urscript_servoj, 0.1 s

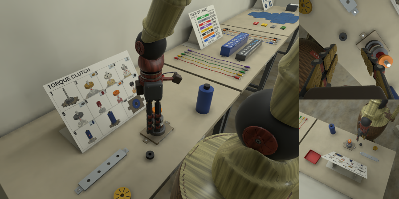R joints 7 -11 37 125 1 28 -60, 360 -36 171, 1 0 -100, 79 -61 1, 58. Torso joints 258. Base. Camera 31 339 638, 53 -60 -60, -76 -65 -2
servoj([0.1176, -0.1988, 0.6480, 2.1876, 0.0137, 0.4922, -1.0391])
rq_move(143)
set_torso([0.258])
set_base([0.000, 0.000, 0.0000])

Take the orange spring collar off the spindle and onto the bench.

servoj([0.1964, -0.1884, 0.5942, 2.1372, -0.0052, 0.5921, -0.7875])
